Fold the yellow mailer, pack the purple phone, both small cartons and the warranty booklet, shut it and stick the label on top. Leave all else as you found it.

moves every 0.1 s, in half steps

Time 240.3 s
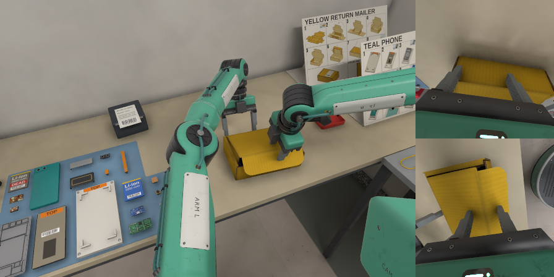C544 R551650382496599517524517404048e640568347 L527661412511590457597500524089e492607347

R498506491452500489497
R498512494454500489500
R498518497460500490500
R498520497472500493500
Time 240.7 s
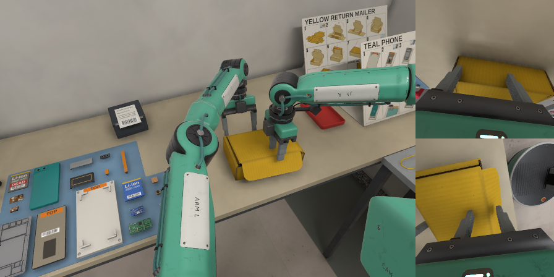C544 R551653382503599490524490403045e634576353 L527661412511590457597500524089e492607347

R498518497485500496500e480520513
hold
hold
hold
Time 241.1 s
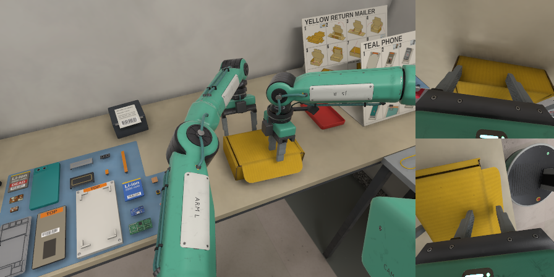C544 R551654382504599485523484404045e632578354 L527661412511590457597500524089e492607347

hold
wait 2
R500494497497498500504
R500480497497498500510
R499466498
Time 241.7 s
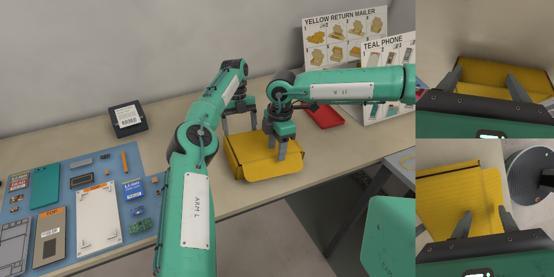C544 R551652382504599484524484404055e632577354 L527661412511590457597500524089e492607347

R498460497498500501505
R498460497497500500500
R498462501497500500505
R498464504497500500500
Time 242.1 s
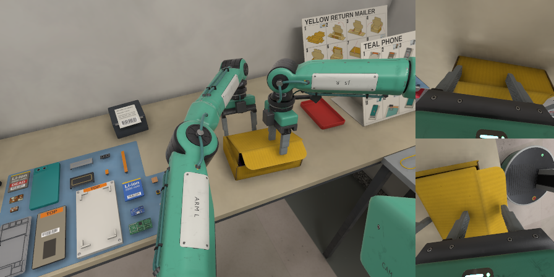C544 R551644383504598483524482405065e632575352 L527661412511590457597500524089e492607347

R498464507497500500504
R497464510496500498500
R497468510496500498500
R496480505497500500500
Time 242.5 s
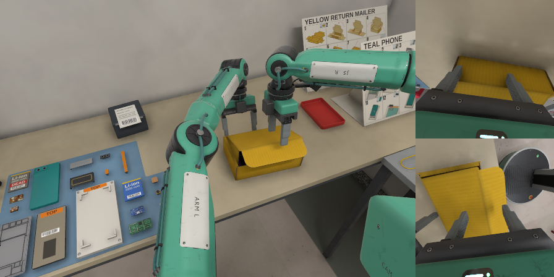C544 R550637385505598480524479405069e630573352 L527661412511590457597500524089e492607347

hold
hold
hold
R504504482518500504516e522480486
R506510465536500508527
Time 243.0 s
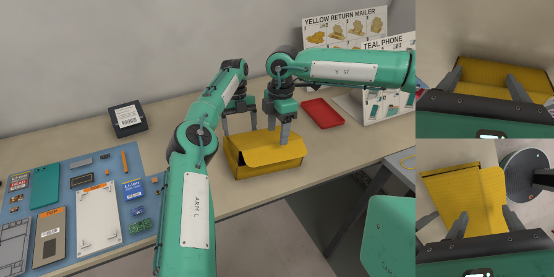C544 R550638384504599484524483404072e631572351 L527661412511590457597500524089e492607347

R510512460543500510500
R507516470538500511505
R502524489530500510500
R498530504522500506500
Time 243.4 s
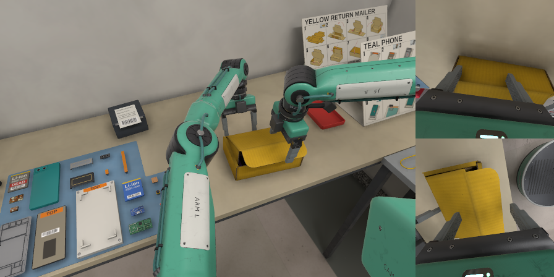C544 R552641378497600509524509403099e641566345 L527661412511590457597500524089e492607347

R495528514517500502500
R494520515512500503500
R495510516
R496502518503500500503
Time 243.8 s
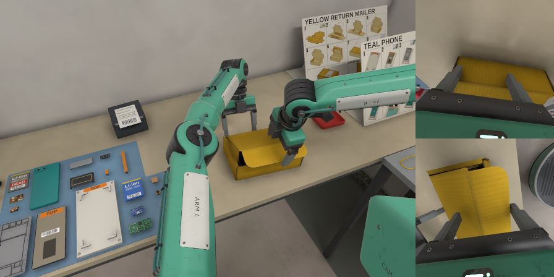C544 R551646382495598520524521405099e640566346 L527661412511590457597500524089e492607347

R494500522e485506506
R494502525503500500500e485506506
R492504526504500502500
R492506526506500501500
